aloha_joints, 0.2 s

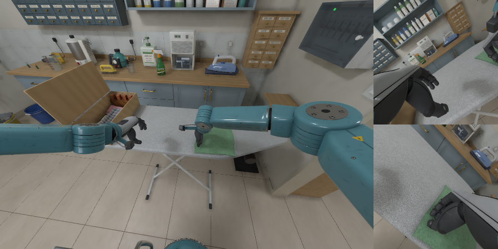R joints 93 8 -109 76 67 -64 80, 540 -12 899, -23 0 -97, 97 -3 -23, 10, tips 15 34 124, 21 59 125, 4 59 125. L joints 106 67 -120 133 20 -55 99, 482 239 998, 28 -15 -95, -96 -3 -28, 51, tips 15 -14 124, 22 -80 126, 4 -80 125. Torso joints 334. Base. Head 6 43. Camera 141 8 1395, 73 7 -68, 10 -99 0
[1.849, 1.176, -2.101, 2.325, 0.341, -0.969, 1.721, 0.53, 0.015, -0.014, 0.124, 0.022, -0.080, 0.126, 0.004, -0.080, 0.125, 1.621, 0.143, -1.906, 1.329, 1.167, -1.120, 1.390, 0.10, 0.015, 0.034, 0.124, 0.021, 0.059, 0.125, 0.004, 0.059, 0.125, 0.334, 0.000, 0.000, 0.000, 0.101, 0.752]

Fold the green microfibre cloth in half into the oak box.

[1.835, 1.230, -2.112, 2.304, 0.307, -0.890, 1.684, 0.56, 0.015, -0.013, 0.124, 0.022, -0.080, 0.126, 0.004, -0.081, 0.125, 1.611, 0.102, -1.898, 1.324, 1.162, -1.139, 1.420, 0.12, 0.015, 0.034, 0.124, 0.022, 0.060, 0.126, 0.005, 0.060, 0.125, 0.334, 0.000, 0.000, 0.000, 0.100, 0.752]
